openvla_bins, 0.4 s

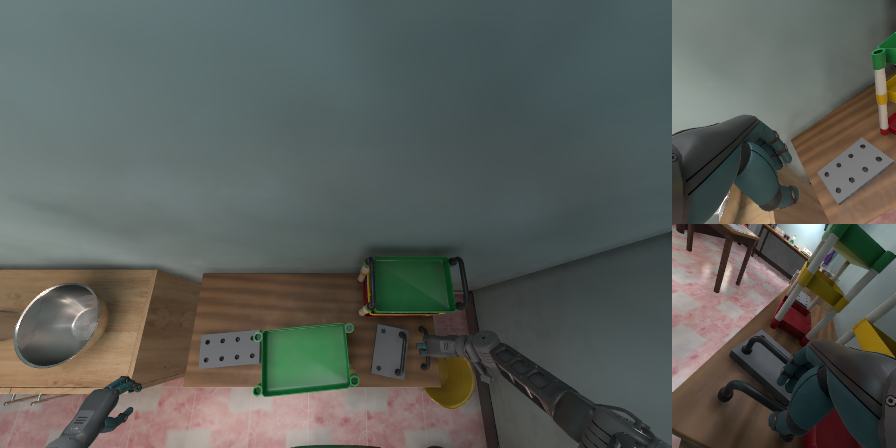R 325 431 951, -1 36 93, -100 -4 0, 35, tips 15 22 125, 24 72 125, 6 72 125, -10 40 66. L -498 428 667, 0 37 93, -1 93 -37, 30, tips 15 -24 124, 24 -70 125, 6 -69 125, -10 -41 66. Base. Head 0 69. Camera 1144, 0 -36 -93

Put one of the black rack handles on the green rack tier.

128 134 142 128 128 128 95 128 128 128 128 128 128 128 128 128 128 128 128 128 128 128 128 128 128 81 128 128 128 128 128 128 128 128 128 128 128 128 128 128 128 128 128
